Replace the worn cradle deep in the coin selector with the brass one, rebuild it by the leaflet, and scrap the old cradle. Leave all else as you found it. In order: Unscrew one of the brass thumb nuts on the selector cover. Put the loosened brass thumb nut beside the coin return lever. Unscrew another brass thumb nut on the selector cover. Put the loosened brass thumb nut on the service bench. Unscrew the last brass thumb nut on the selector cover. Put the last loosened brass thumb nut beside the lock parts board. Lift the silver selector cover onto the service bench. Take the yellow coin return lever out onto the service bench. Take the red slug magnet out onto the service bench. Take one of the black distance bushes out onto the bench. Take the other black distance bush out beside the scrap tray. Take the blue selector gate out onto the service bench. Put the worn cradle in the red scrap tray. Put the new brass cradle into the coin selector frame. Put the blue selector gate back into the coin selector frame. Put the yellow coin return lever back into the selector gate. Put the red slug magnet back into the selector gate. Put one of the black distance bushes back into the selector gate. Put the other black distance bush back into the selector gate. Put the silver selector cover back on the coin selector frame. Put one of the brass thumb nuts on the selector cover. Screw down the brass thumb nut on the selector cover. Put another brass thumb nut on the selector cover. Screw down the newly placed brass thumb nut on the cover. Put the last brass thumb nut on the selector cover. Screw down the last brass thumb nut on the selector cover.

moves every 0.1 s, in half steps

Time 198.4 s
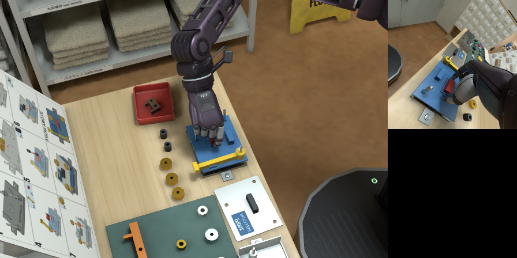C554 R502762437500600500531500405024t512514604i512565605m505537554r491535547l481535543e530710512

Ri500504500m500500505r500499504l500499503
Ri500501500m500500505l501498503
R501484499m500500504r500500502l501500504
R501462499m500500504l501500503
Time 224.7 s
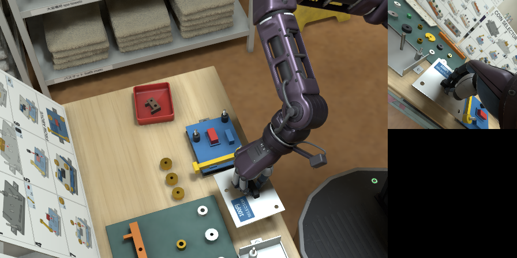C554 R520751400500600499407500464007t513529604i520549605m506549606r492534551l483533546e532683472

R468456579499504504500r500500498l500500498
R461478600499504504500
R457494607497506506500e504506612
R456500608499506507500i499494498r499501498l500501499e511510613
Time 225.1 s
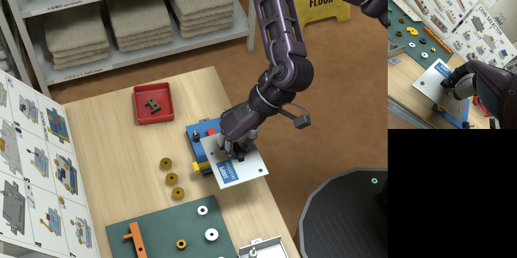C554 R513745418497600498406497467007t513529604i520549605m506549606r492534549l482533544e532681492

R462504595e513516598
R470514575500502503500e511522575
R481520548500502503500
R492518520
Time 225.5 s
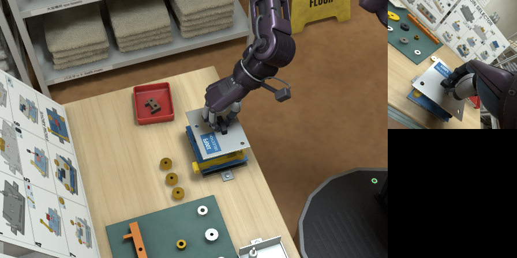C554 R506748434495600497405494469007t513529604i520549605m506549606r491534548l482534543e534685507

R500510503
hold
hold
hold
hold
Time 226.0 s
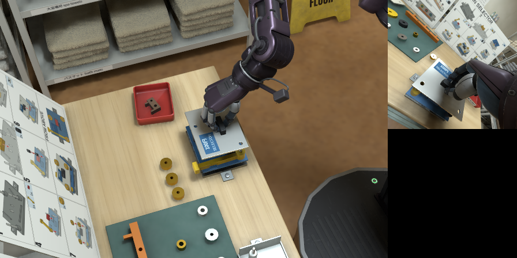C554 R506749435494600498405494469007t513529604i520549605m506549606r491534548l482534543e534686508

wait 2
R501500499
R503504500
R503506500500498500500
R503508500
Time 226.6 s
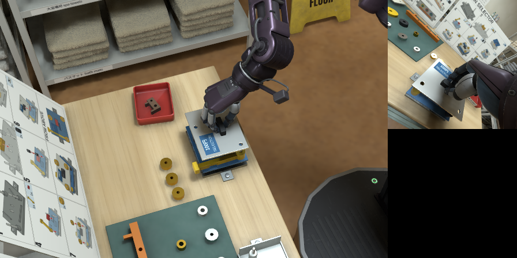C554 R506750435494600497405494468007t513529604i520549605m506549606r491534548l482534543e534686508

R503510500
R503510500
R503510500
R503508500
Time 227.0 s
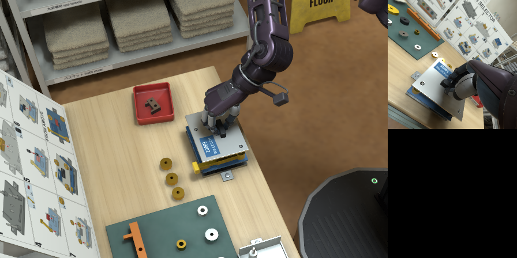C554 R506753435495600498405494468007t513529604i520549605m506549606r491534548l482534543e533688508

R503508500
R504508498
R503510497
R501510499
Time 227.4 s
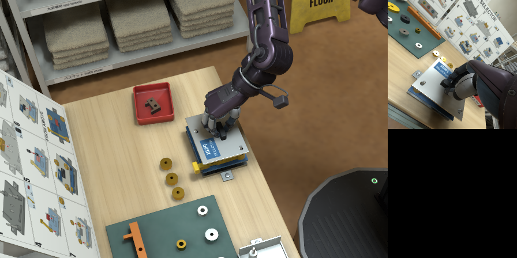C554 R506755435494600498405494468007t513529604i520549605m506549606r491534548l482534543e533689508

R501510499
R503508500
R504508498
hold
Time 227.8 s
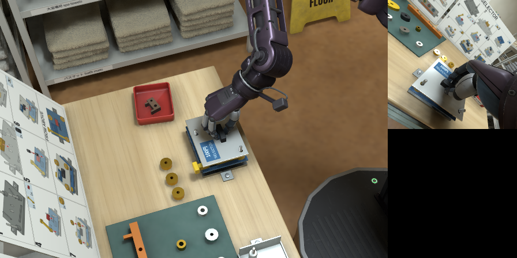C554 R506757435494600497405494468007t513529604i520549605m506549606r491534548l482534543e532690507

hold
R501498499
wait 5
Rt500505499i499496499m500496499r500501500
Rt500501500i500499500m500499500r500500499
Rt500498500i500502500m500502500r500499500
R503500500t500496500i500504500m500504500r500499500
Rt500492499i500509499m500510499r500500502l500500501
